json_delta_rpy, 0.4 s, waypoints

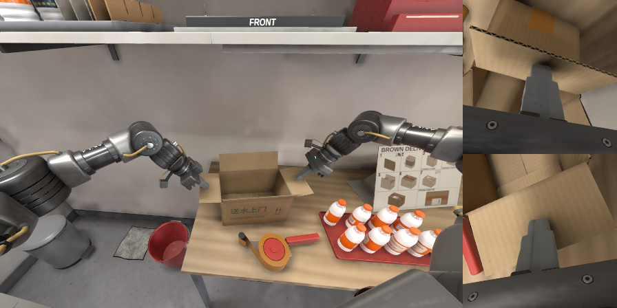R 491 -430 184, 18 47 -86, 94 -35 0, 0. L 561 -51 183, -1 -51 -86, 100 -2 0, 0. Base. Head -17 38. Camera 131 -25 661, 76 -23 -61, -30 -96 0

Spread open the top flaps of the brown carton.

{"right": {"position": {"x": 2.5, "y": 5.2, "z": -54.5}, "rotation": {"roll": -0.3, "pitch": 0.2, "yaw": -0.2}}, "left": {"position": {"x": -0.8, "y": -7.3, "z": -54.8}, "rotation": {"roll": 0.4, "pitch": 0.2, "yaw": 0.1}}, "base": {"forward": 0.1, "left": 0.0, "turn_left": 0.0}}
